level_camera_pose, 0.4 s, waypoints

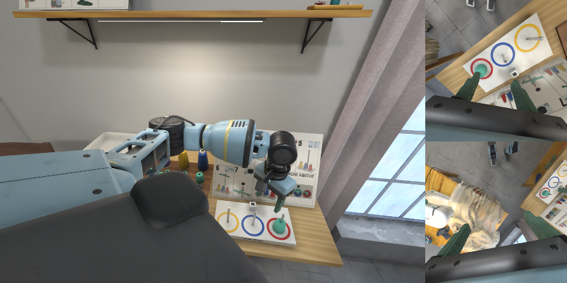R 381 140 2, 0 100 0, -61 0 80, 110. L 179 482 368, 1 100 0, -57 1 82, 64. Base. Head 53 34. Camera 637, 0 56 83, 100 0 0
R595535251500600500439500580110 L545620342501600500443501582064 B500500500 E500500

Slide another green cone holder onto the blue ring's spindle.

R595535250 L508625353501600499450501586064
